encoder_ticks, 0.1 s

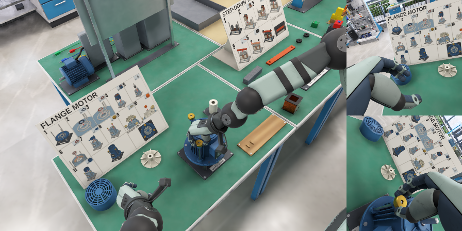R joints 121 17 56 105 42 10 -27, 527 -18 183, 0 1 -100, 91 41 0, 14, tips 5 26 104, 21 49 105, 6 56 105, -8 34 49. L joints 126 65 59 128 54 24 3, 502 226 229, 22 -46 -86, -90 -43 0, 38, tips 13 -14 104, 20 -65 106, 5 -65 106, -8 -34 56. Torso joints 747. Base. Camera 180 297 902, 53 -35 -77, -64 -76 -10
3429,2239,2684,3240,2522,2161,1745,14,5,26,104,21,49,105,6,56,105,-8,34,49,3485,2786,2724,3504,2659,2315,2084,38,13,-14,104,20,-65,106,5,-65,106,-8,-34,56,747,0,0,2048

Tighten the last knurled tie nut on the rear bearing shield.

3431,2239,2683,3236,2528,2157,1747,1,23,54,91,18,39,101,4,39,97,-8,35,47,3484,2785,2724,3504,2658,2316,2084,38,13,-14,104,20,-65,106,5,-65,106,-8,-34,56,747,0,0,2048
